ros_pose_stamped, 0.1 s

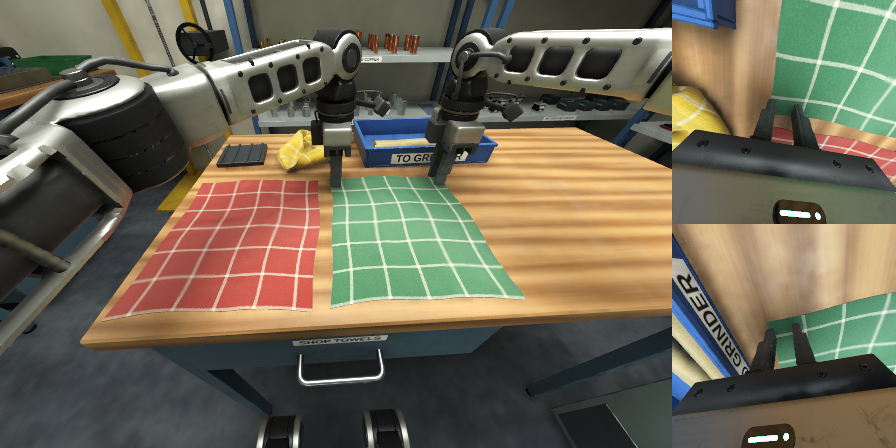R 537 -243 867, 0 0 -100, -100 -1 0, 24. L 539 -24 867, 0 0 -100, -100 -1 0, 23. Base. Head -3 43. Camera 123 -4 1120, 73 -4 -68, -5 -100 0
right_pose: {position: {x: 0.5372, y: -0.2433, z: 0.8671}, orientation: {x: 0.709, y: -0.705, z: 0.001, w: 0.000}}
right_gripper: {position: 0.0235}
left_pose: {position: {x: 0.5389, y: -0.0241, z: 0.8671}, orientation: {x: -0.709, y: 0.705, z: 0.001, w: 0.001}}
left_gripper: {position: 0.0234}
base: {forward: 0.0000, left: 0.0000, turn_left: 0.000}
head: {pan: -0.050, tilt: 0.751}

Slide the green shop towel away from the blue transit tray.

right_pose: {position: {x: 0.5367, y: -0.2433, z: 0.8651}, orientation: {x: 0.710, y: -0.705, z: 0.002, w: 0.000}}
left_pose: {position: {x: 0.5384, y: -0.0240, z: 0.8656}, orientation: {x: -0.709, y: 0.705, z: 0.001, w: 0.001}}
base: {forward: -0.0002, left: 0.0000, turn_left: 0.000}
head: {pan: -0.047, tilt: 0.751}
